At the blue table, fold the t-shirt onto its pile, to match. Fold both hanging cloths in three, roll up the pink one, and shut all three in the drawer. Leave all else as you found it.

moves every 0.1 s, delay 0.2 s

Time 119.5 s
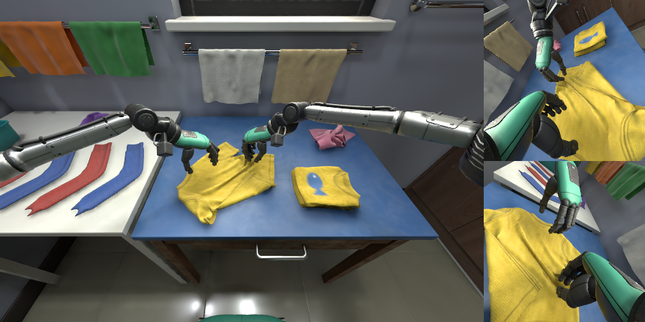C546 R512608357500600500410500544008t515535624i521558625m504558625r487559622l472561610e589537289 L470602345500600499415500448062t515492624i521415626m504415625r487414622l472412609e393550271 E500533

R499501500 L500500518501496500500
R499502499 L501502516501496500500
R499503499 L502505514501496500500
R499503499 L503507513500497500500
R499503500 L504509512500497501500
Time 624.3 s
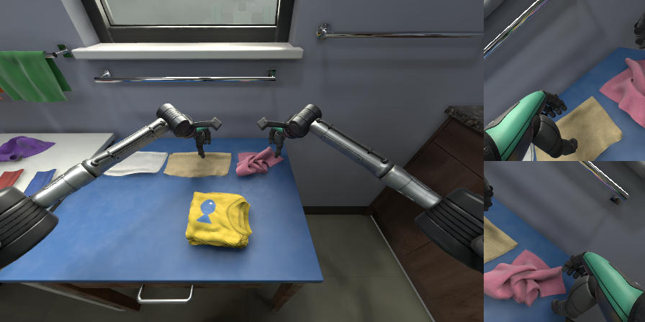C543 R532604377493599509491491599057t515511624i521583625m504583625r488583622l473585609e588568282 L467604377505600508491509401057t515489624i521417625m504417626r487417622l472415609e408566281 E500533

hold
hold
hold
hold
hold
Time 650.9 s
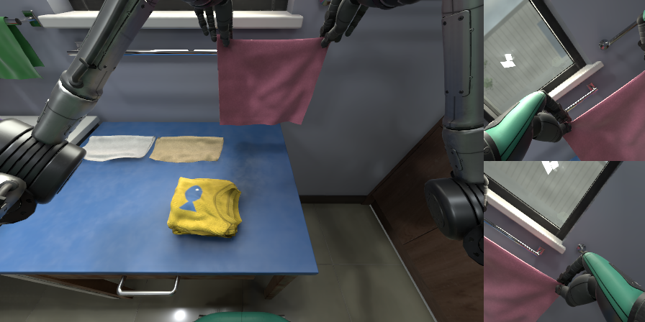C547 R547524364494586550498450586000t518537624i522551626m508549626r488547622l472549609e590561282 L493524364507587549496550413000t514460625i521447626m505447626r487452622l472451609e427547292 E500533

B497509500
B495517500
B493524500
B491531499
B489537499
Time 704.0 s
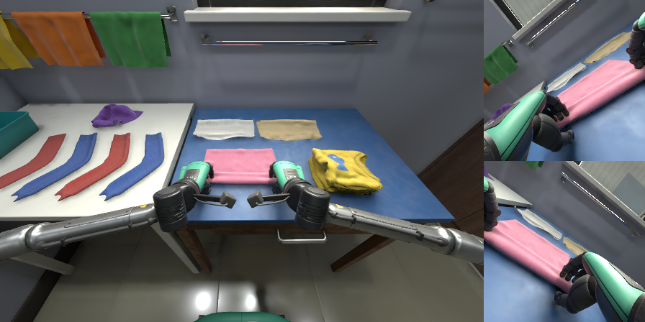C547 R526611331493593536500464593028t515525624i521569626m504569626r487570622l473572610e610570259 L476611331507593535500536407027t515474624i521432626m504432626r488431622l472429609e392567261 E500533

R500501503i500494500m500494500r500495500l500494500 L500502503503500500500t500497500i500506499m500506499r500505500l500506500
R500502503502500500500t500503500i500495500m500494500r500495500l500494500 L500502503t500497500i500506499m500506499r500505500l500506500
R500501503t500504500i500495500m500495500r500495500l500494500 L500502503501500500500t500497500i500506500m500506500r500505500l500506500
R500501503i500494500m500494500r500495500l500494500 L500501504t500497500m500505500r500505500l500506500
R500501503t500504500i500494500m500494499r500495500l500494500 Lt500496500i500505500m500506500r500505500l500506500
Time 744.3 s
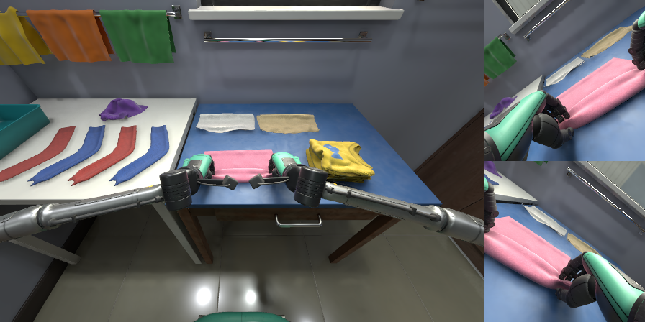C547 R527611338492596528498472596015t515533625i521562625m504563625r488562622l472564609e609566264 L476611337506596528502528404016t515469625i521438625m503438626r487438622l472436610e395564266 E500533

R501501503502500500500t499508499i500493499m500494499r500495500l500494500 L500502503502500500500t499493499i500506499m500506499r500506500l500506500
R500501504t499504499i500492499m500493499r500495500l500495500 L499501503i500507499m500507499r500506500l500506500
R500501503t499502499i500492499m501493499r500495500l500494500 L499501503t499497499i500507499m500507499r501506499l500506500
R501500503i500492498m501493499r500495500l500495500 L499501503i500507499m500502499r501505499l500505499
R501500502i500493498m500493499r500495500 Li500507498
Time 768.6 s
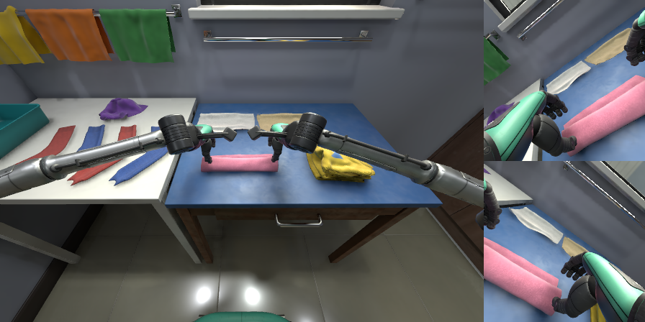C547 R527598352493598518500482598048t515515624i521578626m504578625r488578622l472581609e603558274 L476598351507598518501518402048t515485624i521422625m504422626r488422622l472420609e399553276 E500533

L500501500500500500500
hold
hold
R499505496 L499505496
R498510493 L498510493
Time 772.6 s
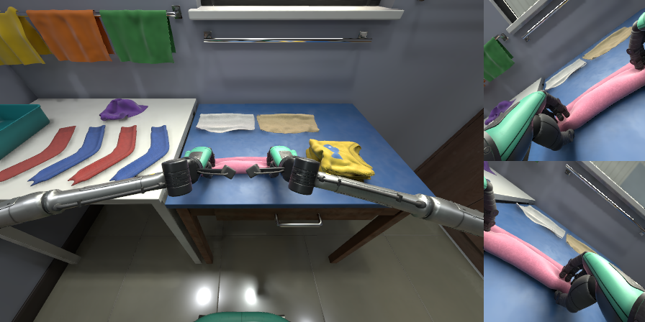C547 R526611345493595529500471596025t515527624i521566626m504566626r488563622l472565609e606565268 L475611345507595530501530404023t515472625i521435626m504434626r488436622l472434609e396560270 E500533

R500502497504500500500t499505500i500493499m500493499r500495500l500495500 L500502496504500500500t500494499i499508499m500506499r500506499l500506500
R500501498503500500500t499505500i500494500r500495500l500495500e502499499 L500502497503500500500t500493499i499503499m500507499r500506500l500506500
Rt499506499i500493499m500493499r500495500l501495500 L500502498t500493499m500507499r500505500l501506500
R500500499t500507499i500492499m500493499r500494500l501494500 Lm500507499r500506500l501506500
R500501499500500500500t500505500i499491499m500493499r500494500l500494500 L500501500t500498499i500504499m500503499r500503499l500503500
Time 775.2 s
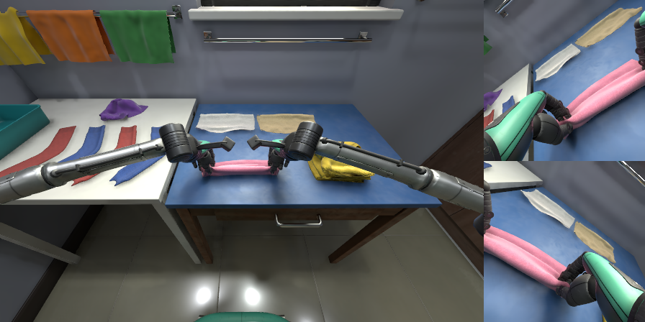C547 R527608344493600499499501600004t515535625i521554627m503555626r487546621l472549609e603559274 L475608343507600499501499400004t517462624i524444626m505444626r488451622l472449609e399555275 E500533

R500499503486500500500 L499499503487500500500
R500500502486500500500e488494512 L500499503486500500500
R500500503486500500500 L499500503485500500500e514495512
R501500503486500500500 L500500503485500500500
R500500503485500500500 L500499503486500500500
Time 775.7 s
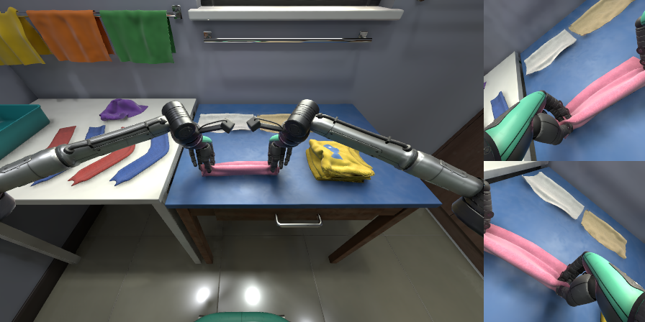C547 R527607345493597476499524597004t515535625i521554627m503554626r487546621l472549609e597557280 L475607344508597477501477403004t517463624i524444626m505444626r488451622l472450609e404553280 E500533

R500501502485500499500 L499501502485500500500
R500501503485500499500 L499501503485500500500
R501500503485500500500 L499501503485500500500
R501501503486500500500 L500500503486500500500
R500501501491500500500 L500500502491500500500
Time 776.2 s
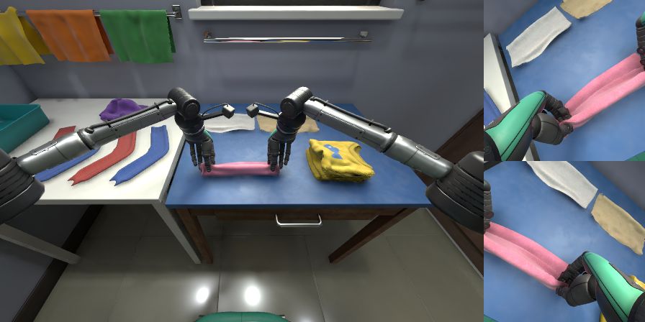C547 R527607345493586450500550587004t515535625i521554626m503554626r487546621l472549609e588556285 L475607345508586450501450414003t517463624i524444626m505444626r488451622l472450609e412552285 E500533

R500500500 L500500501496500501500
hold
hold
hold
hold
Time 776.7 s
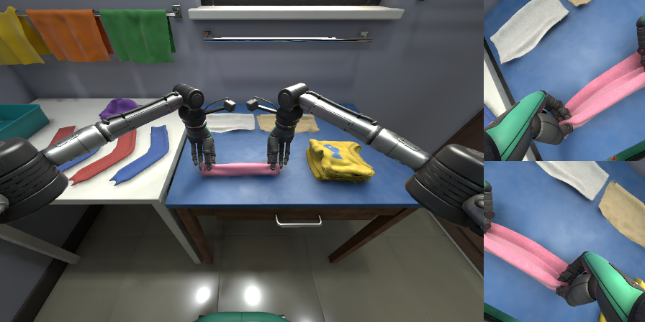C547 R527607346493579439500561579004t515535625i521554626m503554626r487546621l472549609e583555288 L475607345508579439501438421003t517463624i524445626m505444626r488451622l472450609e419552288 E500533

R500501502493499499500 L499500502494500500500
R500502505488499499500 L499500505488500500500
R500502507488500500500 L500501507488500500500
R500501507491500500500 L500501507491500500500
R500500507 L500500507
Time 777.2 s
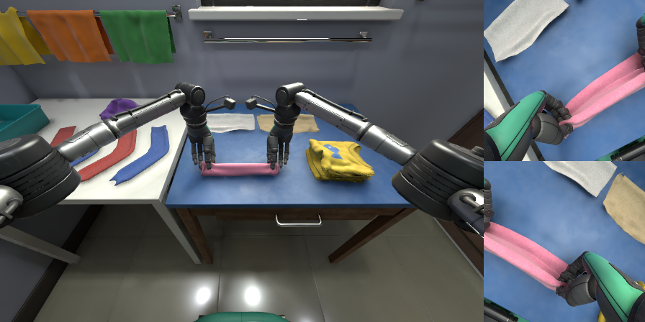C547 R527607347494572431500569573004t515535625i521554626m503554625r487546621l472549609e577554290 L475607346508572431501431428003t517463624i524445626m505444626r488451622l472450609e423552290 E500533

R500500507 L500499508
R501500508501500500500 L500500509501501500500
R501501509502500500500 L500501509502501500500
R500501509503500500500 L500502508503500500500
R500501507503500500500 L500501507503500500500
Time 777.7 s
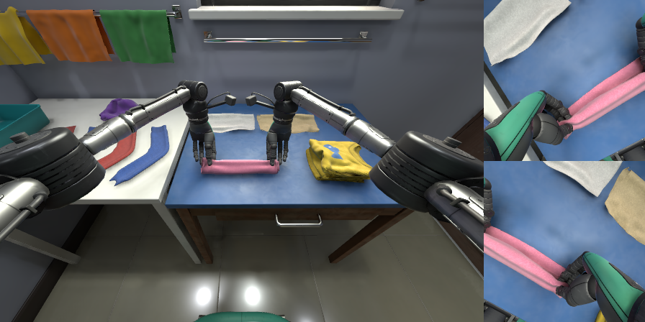C547 R527607350494568427500573569004t515535625i521554626m503554626r487546621l472549609e568553293 L475607350508568427501427431003t517463624i524445626m505444626r488451622l472450609e432551293 E500533

R500501506504500500500 L500500506504500500500
R500501506505500500500 L500500506505500500500
R500500505506500500500 L499501505506500500500
R500500504506500500500 L500501504506500500500
R500500502 L500500502
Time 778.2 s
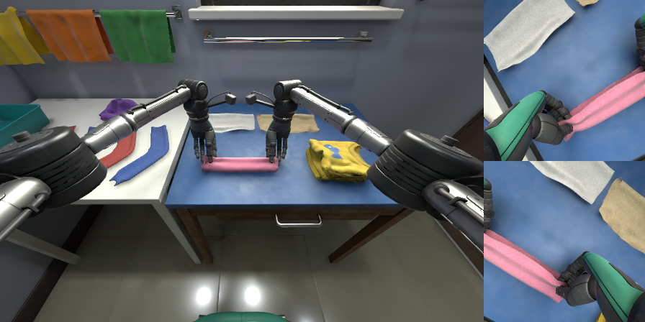C547 R527608355494574433499568574004t515535625i521554626m503554626r487547621l472549609e567552293 L475608354507574433500432426003t517463624i524444626m505444626r488451622l472450609e433550293 E500533

Lr500501500
hold
hold
R500499499506500500500t504536483i499479490m502490495r500502501l500502500 L501499498506500500500t503467484i496519492m500510495r500498500l500498500
R499498497512500500500t502518493i500493496m501500498r499511501l499507501 L501499496512500500500t500484493i497506497m499500498r500492500l499492501e472500492
R499499497516500500500t500496498i501510499m501511499r499517501l499519501 L501500497515500500500t498505499i497493499m499490499r500482500l499482501e468500490
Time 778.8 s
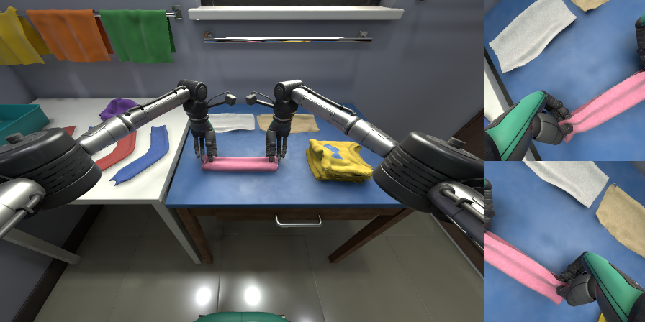C547 R527608355494576436499564577004t515536625i521554627m503554626r487547621l472549609e570553292 L475608355507576436501436423003t517463624i524444626m505444626r487452622l472450609e431551292 E500533

R499499499516500500500t499487500i500511499m500512499r500516500l500520500e528502491 L501500499515500500500t497514500i494485500m499488499r500486500l500485500
R500502501515501500500t499485500i500513498m500512499r501509499 L500502501515500500500t498516500i497487499m500488499r501492499
R500500503515501501500t499487500m500507500r501508499l501506499 L500501502515500499500t499513500i497491499m500493500r500493500l501493499
R500501501515500501500t500496500i500504500m500502500 L500501501515500499500t499506500i499498500m500498500
R500499501515500500500t500501500 L500500501515500500500t500500501
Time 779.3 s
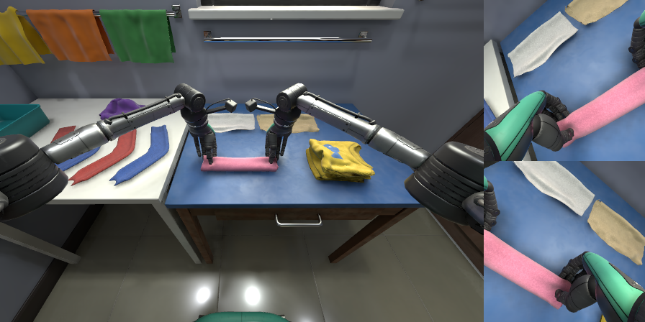C547 R527609356494588454499546589021t515529624i521565626m504566625r487564622l472569610e583554288 L475609355507588454501453412022t515471624i522434625m504433625r487436622l472433610e418551288 E500533

R500500501515500500500i500499500l500501500 L500500501515500500500t500497501i501502501
R500500502515500500500i500499500 L500501501515500500500
R500500502515500500500 L500500501515500500500t500497500
R500500501515500500500 L500500501515500500500
R501499500515500500500t500502500 L500500500515500500500
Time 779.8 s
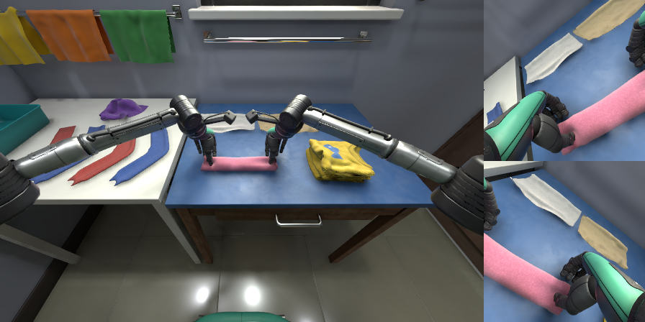C547 R527609358494598481499519598033t515523624i521570625m504570625r488570621l472572610e592557283 L475609357507598481501481402033t515478625i521430626m504430625r487430622l472428609e409552283 E500533

R500499499514500501500 L500500499514500500500
R500500499509500501500e508500494 L500500499509500500500t500498499
R500501500504500500500 L500501500504500500500
hold
Rt500502501
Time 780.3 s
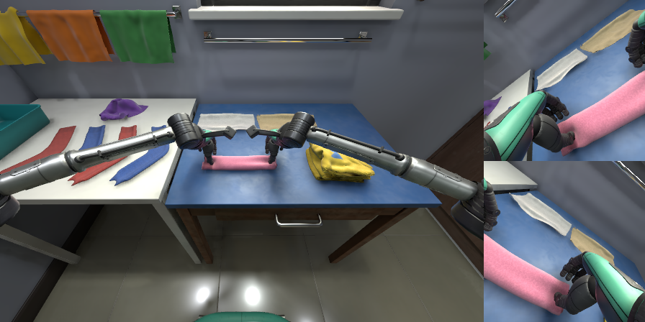C547 R526609359493600504499496600032t515523624i521570625m504570625r488570621l472573610e598558279 L475609358507600504501504400032t515477625i521430626m504430625r487430622l472428609e404554279 E500533

hold
R500499501t500496500i500505500m500505500r500506500l500505500 L500499501t500505500i500495499m500495500r500495500l500495500
R500498501t500494500 L500498502t500506500
R500496502t500494500 L500496502t500507501i500496500
R500494502t500495500r500501500 L500494502
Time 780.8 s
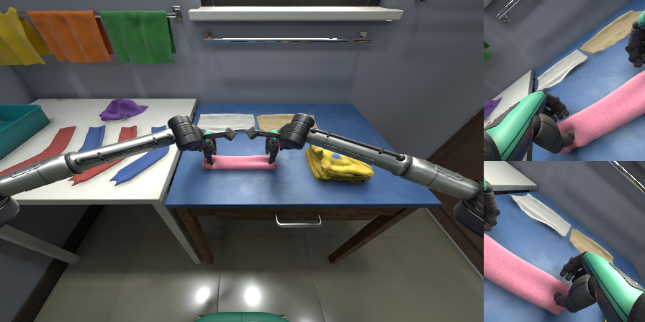C546 R526609359493600505499495600033t515523625i521571625m504571625r488572621l472574610e598558279 L475609358507600505501505400032t515476624i521429625m504429625r487428622l472426609e404555279 E500533

R500492502t500496500 L500492501t500504500
R500491501t500497500 L500491501e499493502
R500490501t500499500 L500490501t501500500
R500489501t500501500 L500488501t500498500
R500486501 L500487501
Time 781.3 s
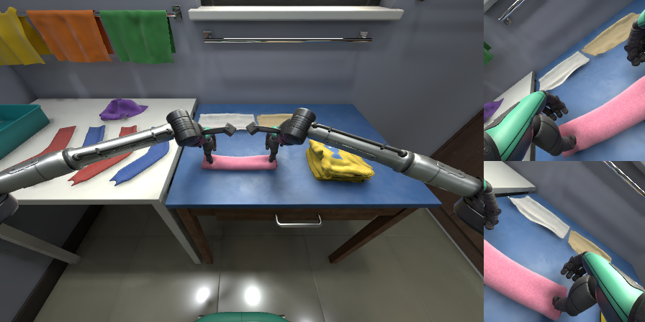C547 R526606360493600505499495600043t515517625i521575625m504575625r487576621l472577610e598557279 L475606359507600505501505400044t515484624i521425625m504425625r487425622l472423609e404553280 E500533

R500485500t500502500 L500485501
R500483500 L500483500
R501482500 L500482500
R500485501 L501485500
R500492500
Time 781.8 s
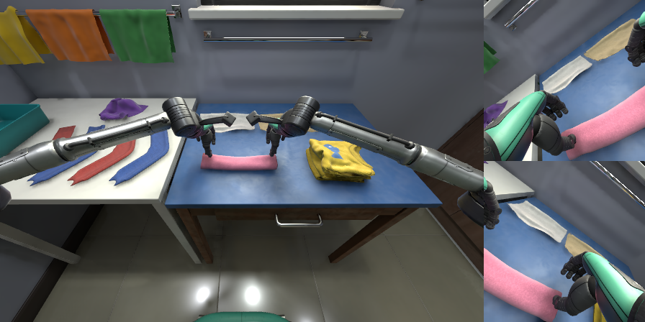C547 R526600360493600505499494600042t515518625i521575625m504575625r487576621l472577610e598555280 L475599359507600506501505400042t515482624i521425625m504425625r487425622l472423609e403550280 E500533

hold
hold
hold
E500502
E500518
E500546
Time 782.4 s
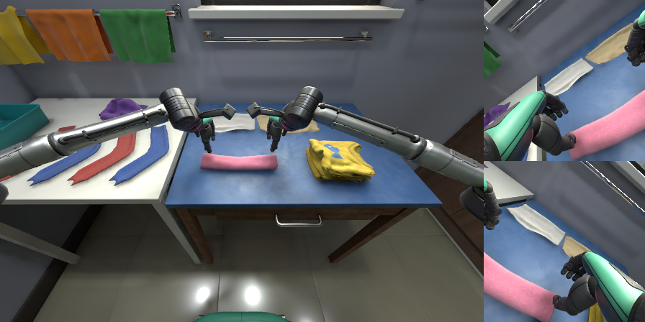C547 R527595360493600505499495600042t515518625i521575625m504575625r487576621l472577610e598553280 L476595359507600505501505400042t515482624i521425625m504425625r487425622l472423609e403549280 E500533

E500574
E500586
E500575
E500548
hold
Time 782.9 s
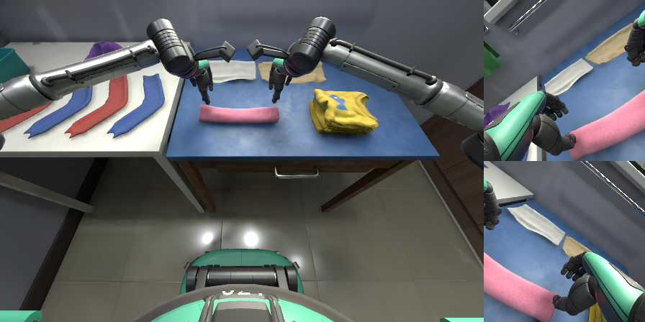C560 R526591363493600505499495600042t515518625i521575625m504575625r487576621l472577610e598549283 L476591362507600505501505400042t515482624i521425625m504425625r487425622l472423609e403544283 E500546

hold
hold
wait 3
B501500500
B505499500
B511497500
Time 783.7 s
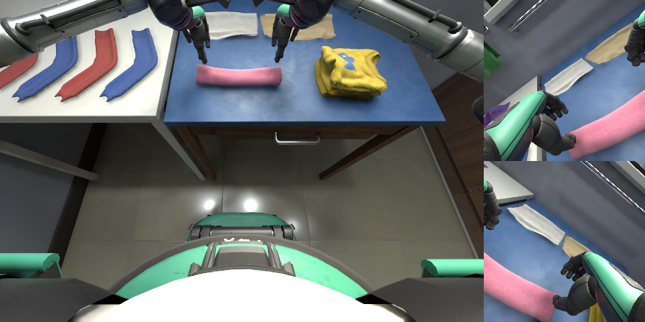C570 R526588365493600505499495600042t515518625i521575625m504575625r487576621l472577610e598546285 L475588364507600505501505400042t515482624i521425625m504425625r487425622l472423609e403542285 E500556

B518495500
R501502502 B524494500
B529493499
B532492499
B535491500
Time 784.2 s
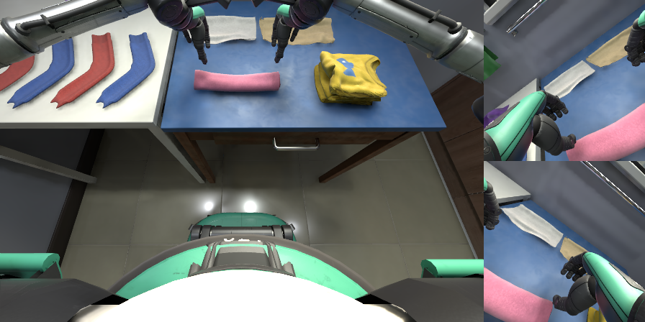C569 R526588365493600506499494600042t515518625i521575625m504575625r487576621l472577610e598546286 L475588365507600506501506400042t515482624i521425625m504425625r487425622l472423609e403542286 E500556

B537490500
B537490499
L500500500 B534491499
B531492500
B527493500
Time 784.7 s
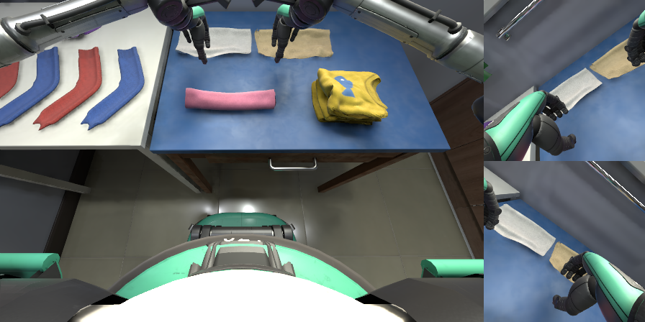C570 R526588365493600505499495600042t515518625i521575625m504575625r487576621l472577610e598546285 L475588364507600505501505400042t515482624i521425625m504425625r487425622l472423609e403542285 E500556

B522495500
B516496500
B509498500
hold
hold
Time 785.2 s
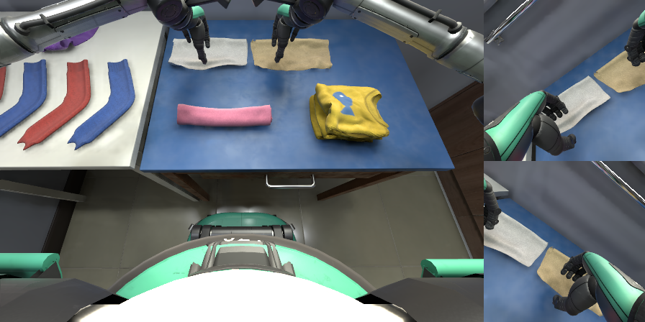C570 R526588365493600505499495600042t515518625i521575625m504575625r487576621l472577610e598546285 L475588364507600505501505400042t515482624i521425625m504425625r487425622l472423609e403542285 E500556

hold
hold
hold
R494501505 L494501505
R487501509499500500500 L487501509499500500500
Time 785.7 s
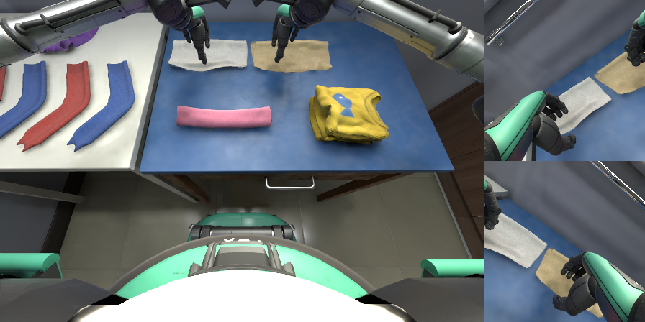C569 R526588365493600506499494600042t515518625i521575625m504575625r487576621l472577610e598546286 L475588364507600506501506400042t515482624i521425625m504425625r487425622l472423609e403542286 E500556

R480502514 L481503514
R478504517499500499500 L479504517499500500500
R476505519499500499500 L476504519499500501500
R475504519499501500500 L475504520498500501500
R474504519499501500500 L474504521
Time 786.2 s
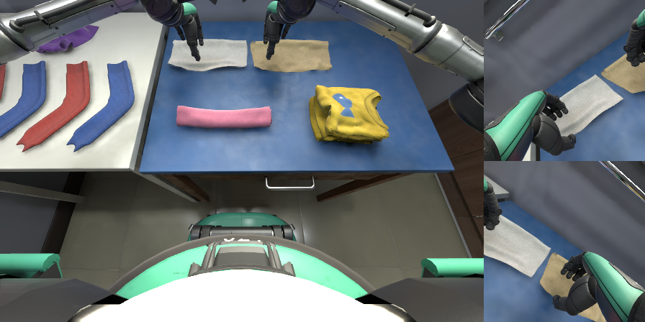C570 R520589370494600504499496600042t515518625i521575625m504575625r487576621l472577610e590547290 L469589369507600504501504400042t515482624i521425625m504425625r487425622l472423609e403542285 E500556

R473504520499500500500 L475504520499501500500
R474505519499500500500 L475504519499501501500
R477504517499500500500 L477504518499500501500
R480503515 L481503516
R484502513500500499500 L485502513499500500500e504497503
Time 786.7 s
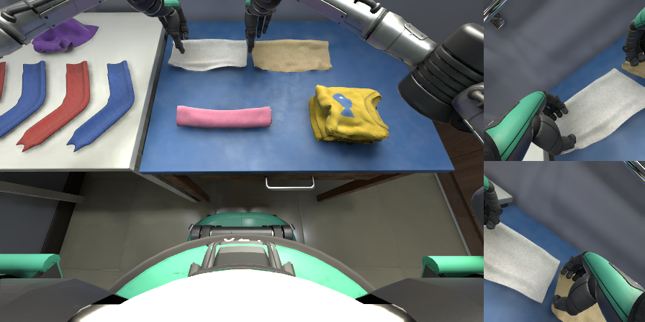C570 R507592380494600501500499600042t515518625i521575625m504575625r487576621l472577610e573547297 L456592380506600501500501400042t515482624i521425625m504425625r487425622l472423609e403542285 E500556

R490501507 L491501507
L496500502
hold
hold
hold
